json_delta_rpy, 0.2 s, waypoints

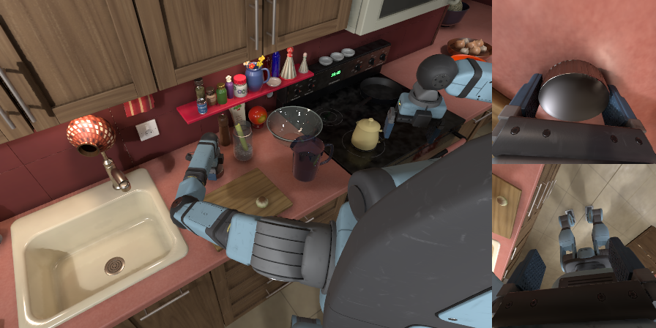R 432 16 501, 0 0 -100, 0 -100 0, 94. L 616 658 19, 0 0 -100, 99 13 0, 85. Camera -252 268 1036, 66 18 -72, 23 -97 -3

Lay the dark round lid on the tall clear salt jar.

{"left": {"position": {"x": 0.0, "y": -0.2, "z": -0.4}, "grip": 0.79}}
